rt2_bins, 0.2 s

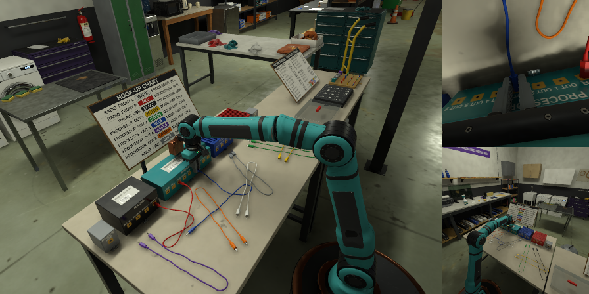R 783 -122 46, 0 0 -100, 31 95 0, 12. Base. Camera 362 739 815, 27 -78 -57, -96 -29 -5

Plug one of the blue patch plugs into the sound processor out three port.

0 128 128 128 128 128 128 255 128 128 128
